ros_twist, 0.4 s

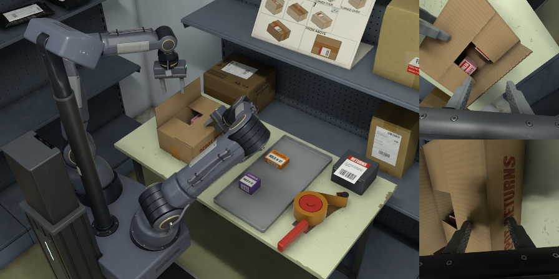R 486 -28 94, -3 66 -75, 5 -75 -66, 60. L 450 123 236, 9 6 -99, -64 77 -1, 56. Base. Camera -490 -941 1218, 54 52 -66, 66 -75 -5

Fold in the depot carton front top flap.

right_twist: {linear: {x: 0.000, y: 0.000, z: -0.001}, angular: {x: 0.00, y: 0.00, z: 0.00}}
right_gripper: {position: 0.060}
left_twist: {linear: {x: -0.035, y: 0.011, z: -0.100}, angular: {x: -0.02, y: 0.11, z: -1.42}}
left_gripper: {position: 0.056}
cmd_vel: {linear: {x: 0.000, y: 0.000}, angular: {z: 0.000}}
